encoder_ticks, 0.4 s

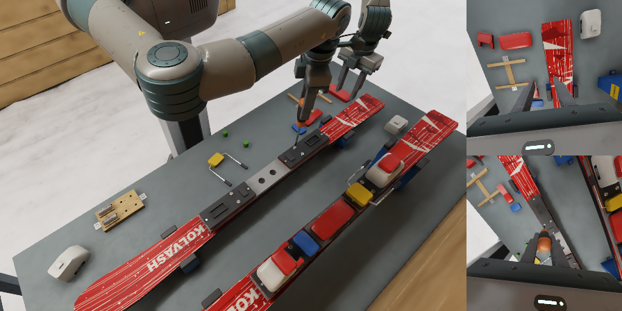R joints 88 4 -91 95 88 -89 -140, 530 102 272, -1 0 -100, 78 -63 -1, 29. L joints 83 68 -106 116 77 -71 -40, 489 403 143, 0 0 -100, 100 0 0, 50. Torso joints 889. Base. Camera 833 -361 801, -48 33 -81, 62 78 -4
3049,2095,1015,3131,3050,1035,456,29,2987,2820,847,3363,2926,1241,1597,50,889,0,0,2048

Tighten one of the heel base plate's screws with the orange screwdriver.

3046,2096,1010,3136,3042,1038,461,0,2987,2819,847,3363,2927,1240,1597,50,889,0,0,2048
